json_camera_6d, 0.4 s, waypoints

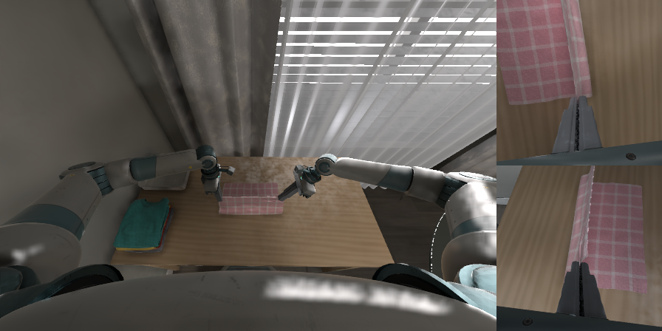R 156 150 774, -53 60 60, 0 -71 70, 2. L -134 153 779, 7 71 71, 0 71 -71, 2. Base. Head 0 54. Camera 1592, 0 -58 -82
{"right": {"position": [0.156, 0.150, 0.774], "rotation": [-0.847, -0.370, -0.381, -0.004, -0.713, 0.701], "gripper": 0.002}, "left": {"position": [-0.134, 0.153, 0.779], "rotation": [0.998, -0.047, -0.051, -0.002, 0.707, -0.707], "gripper": 0.002}, "base": [0.000, 0.000, 0.000], "head": [-0.002, 0.951]}

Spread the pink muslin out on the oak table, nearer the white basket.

{"right": {"position": [0.156, 0.133, 0.808], "rotation": [-0.866, -0.388, -0.315, -0.001, -0.630, 0.777], "gripper": 0.002}, "left": {"position": [-0.134, 0.137, 0.812], "rotation": [0.998, -0.053, -0.046, -0.002, 0.630, -0.776], "gripper": 0.000}, "base": [0.000, 0.000, -0.001], "head": [-0.015, 0.952]}
